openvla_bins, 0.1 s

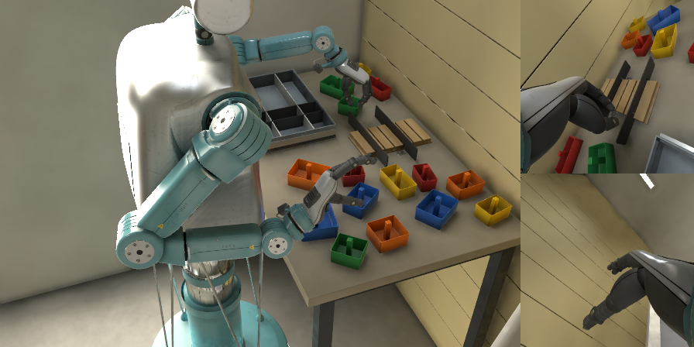R 218 17 1273, 95 -14 29, 7 -80 -60, 96, tips 15 -12 123, 21 106 124, 4 106 125. L 294 -221 1849, 6 79 61, -97 -10 23, 14, tips 15 -32 124, 21 -61 126, 4 -61 126. Base. Camera 1107, -3 -78 -62

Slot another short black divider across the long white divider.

128 128 128 128 128 128 255 128 128 128 128 128 128 128 128 128 144 131 124 129 112 116 38 128 128 128 128 128 128 128 128 128 128 128 128
